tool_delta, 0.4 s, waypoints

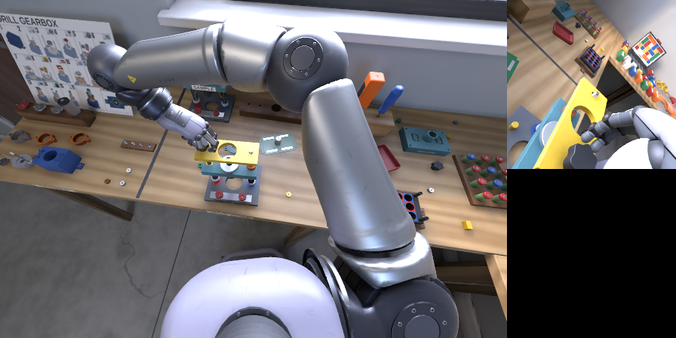R -124 385 265, -1 100 1, 95 1 -32, 43, tips 13 12 104, 20 67 105, 6 67 105, -8 34 55. Base. Head -6 63. Camera 614, 0 89 45, 100 0 0

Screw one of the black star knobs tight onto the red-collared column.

R501502500498499376501t500500500i500500500m500500500r500500500 B500500500 E500499
